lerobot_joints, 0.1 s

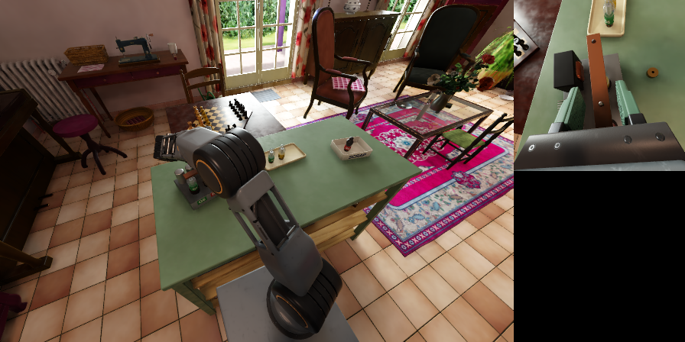R joints -25 35 86 -52 76 -62, 572 76 163, 23 -73 -64, -95 -30 0, 46. Torso joints 424. Base. Camera 14 135 652, 63 -27 -72, -39 -92 0
{"j1.pos": -24.5, "j2.pos": 34.7, "j3.pos": 86.0, "j4.pos": -51.8, "j5.pos": 75.8, "j6.pos": -61.6, "grip.pos": 49, "t1.pos": 423.6, "forward.pos": 0.0, "left.pos": 0.0, "turn_left.pos": 0.0}

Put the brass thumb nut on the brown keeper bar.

{"j1.pos": -24.4, "j2.pos": 34.0, "j3.pos": 86.0, "j4.pos": -51.7, "j5.pos": 76.2, "j6.pos": -62.2, "grip.pos": 49, "t1.pos": 423.7, "forward.pos": 0.0, "left.pos": 0.0, "turn_left.pos": 0.0}
